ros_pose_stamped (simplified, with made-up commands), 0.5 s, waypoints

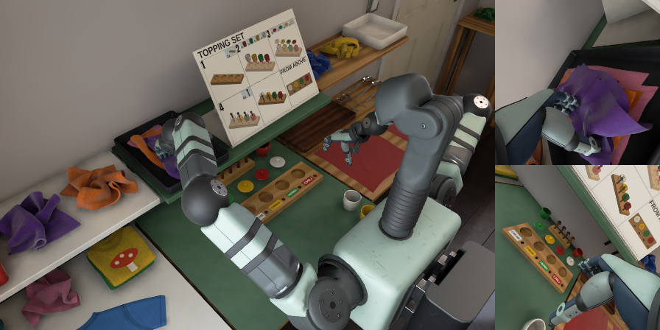R 400 -303 280, 0 0 -100, 100 -1 0, 81, tips 13 -11 103, 18 87 105, 3 90 106, -10 91 103. L 653 146 370, -1 0 -100, -98 18 1, 67, tips 13 2 104, 18 -77 106, 3 -79 105, -11 -78 102. Base. Camera -126 573 1165, 54 -49 -69, -68 -73 -1
right_pose: {position: {x: 0.3998, y: -0.3029, z: 0.2796}, orientation: {x: -0.710, y: -0.704, z: 0.000, w: 0.003}}
right_gripper: {position: 0.0806}
right_thumb: {thumb_x: 0.0127, thumb_y: -0.0106, thumb_z: 0.1032}
right_index: {index_x: 0.0177, index_y: 0.0872, index_z: 0.1049}
right_middle: {middle_x: 0.0033, middle_y: 0.0898, middle_z: 0.1055}
right_ring: {ring_x: -0.0101, ring_y: 0.0906, ring_z: 0.1025}
left_pose: {position: {x: 0.6527, y: 0.1460, z: 0.3698}, orientation: {x: 0.639, y: -0.769, z: -0.002, w: 0.002}}
left_gripper: {position: 0.0672}
left_thumb: {thumb_x: 0.0131, thumb_y: 0.0017, thumb_z: 0.1045}
left_index: {index_x: 0.0178, index_y: -0.0773, index_z: 0.1056}
left_middle: {middle_x: 0.0034, middle_y: -0.0788, middle_z: 0.1051}
left_ring: {ring_x: -0.0109, ring_y: -0.0777, ring_z: 0.1021}
base: {forward: 0.0000, left: 0.0000, turn_left: 0.000}

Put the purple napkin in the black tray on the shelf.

right_pose: {position: {x: 0.4001, y: -0.3028, z: 0.2795}, orientation: {x: -0.710, y: -0.704, z: 0.000, w: 0.003}}
right_gripper: {position: 0.0803}
right_thumb: {thumb_x: 0.0131, thumb_y: -0.0101, thumb_z: 0.1040}
right_index: {index_x: 0.0178, index_y: 0.0886, index_z: 0.1051}
right_middle: {middle_x: 0.0034, middle_y: 0.0893, middle_z: 0.1055}
right_ring: {ring_x: -0.0100, ring_y: 0.0905, ring_z: 0.1026}
left_pose: {position: {x: 0.6562, y: 0.1447, z: 0.3674}, orientation: {x: 0.639, y: -0.769, z: -0.003, w: 0.002}}
left_gripper: {position: 0.0668}
left_thumb: {thumb_x: 0.0133, thumb_y: -0.0039, thumb_z: 0.1056}
left_index: {index_x: 0.0178, index_y: -0.0751, index_z: 0.1056}
left_middle: {middle_x: 0.0033, middle_y: -0.0803, middle_z: 0.1051}
left_ring: {ring_x: -0.0110, ring_y: -0.0770, ring_z: 0.1021}
